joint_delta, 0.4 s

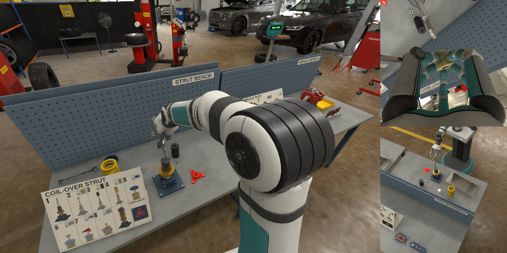R joints -9 8 112 0 17 -1, 680 97 437, 67 10 -73, 72 13 68, 31, tips 0 -23 145, 23 -8 145, 14 19 145, -14 19 145, -22 -8 145. Torso joints 683. Base. Head -17 37. Camera 25 162 943, 76 -23 -61, -29 -96 0

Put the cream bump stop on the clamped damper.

R496516522510456491485t501506497i487503493m496492496r505493496l507502497 B500500500
